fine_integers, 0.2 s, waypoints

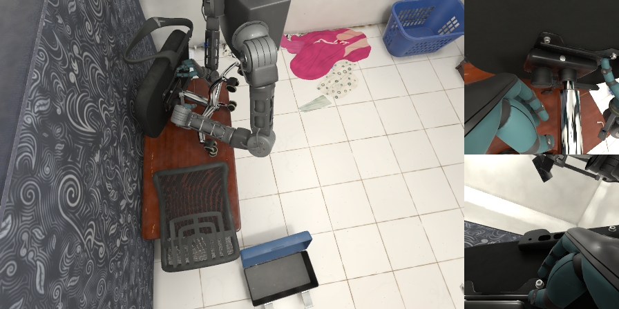R 293 -111 684, 97 11 20, -19 -9 98, 12, tips 15 27 125, 15 65 125, 7 44 71, -10 40 64. L 288 93 667, -69 -38 -62, -73 42 55, 22, tips 15 -29 124, 21 -66 126, 4 -66 125, -12 -66 122. Base. Camera 322 795 1839, -12 -32 -94, -95 32 1
29335,-11070,68436,10622,11028,14439,1237,1548,2710,12453,1514,6531,12525,666,4364,7079,-994,4003,6392,28754,9339,66659,13371,-18043,-1444,2231,1522,-2850,12431,2097,-6564,12574,407,-6599,12523,-1244,-6624,12166,0,0,0

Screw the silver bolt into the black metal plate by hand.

29125,-10867,68442,10645,11853,13605,1221,1442,2759,12452,1508,6536,12520,616,4371,7263,-990,3986,6545,28800,9316,66669,13372,-18046,-1442,2227,1515,-2821,12437,2094,-6558,12575,409,-6566,12445,-1247,-6564,12168,0,-6,-1
